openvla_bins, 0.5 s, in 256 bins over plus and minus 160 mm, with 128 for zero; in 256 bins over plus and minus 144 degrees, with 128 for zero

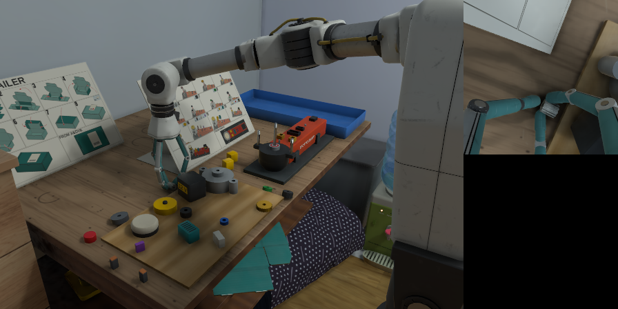R -177 79 1063, 0 90 43, 72 30 -62, 13, tips 0 -7 199, 13 7 199, -14 7 199. Base. Camera 1297, 0 -90 -44

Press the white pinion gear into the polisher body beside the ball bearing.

128 128 128 128 128 128 0 128 130 127 125 126 127 132 126 127 128 128 128
